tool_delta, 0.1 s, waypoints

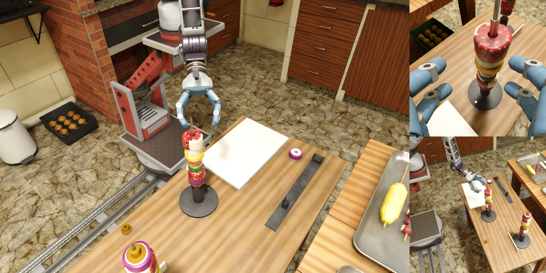R -36 521 633, 5 59 -81, -100 0 -6, 74, tips 19 -45 146, 18 45 146, -18 43 146, -18 -43 146. Base. Camera 826, -3 68 74, 100 4 0

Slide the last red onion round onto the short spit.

R425401499514501490501t500500500i500500500m500502500r500499500 B500499500
